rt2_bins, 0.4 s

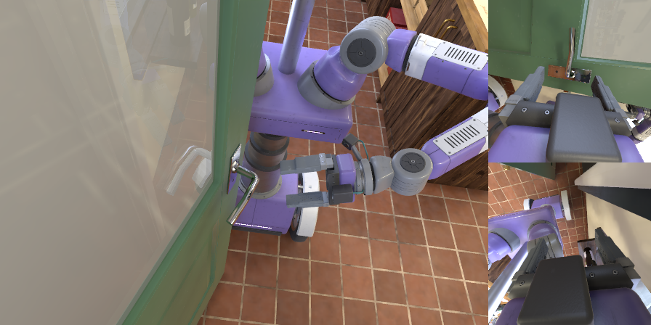R 134 -285 1242, 0 0 -100, 0 -100 0, 94. L 412 4 1046, 10 -95 -30, -16 -31 94, 94. Camera 758 -108 1628, -55 2 -83, -10 99 9

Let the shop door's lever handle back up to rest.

0 128 128 128 128 128 128 0 123 143 132 127 126 135 0
